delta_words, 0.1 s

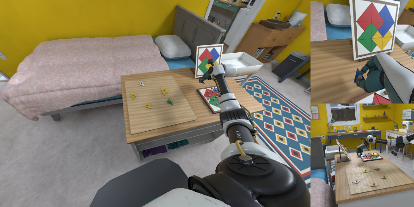R 385 507 644, -37 91 17, 44 1 90, 2, tips 15 33 125, 16 57 126, 7 44 72, -10 41 64, -22 40 57. Base. Camera 579, 3 79 61, 100 -4 0

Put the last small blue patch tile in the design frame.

R left 1 up 1 near 1 tipaway 0 close 2t500503499i500497499m500500500r500500500l500500500 B501519447
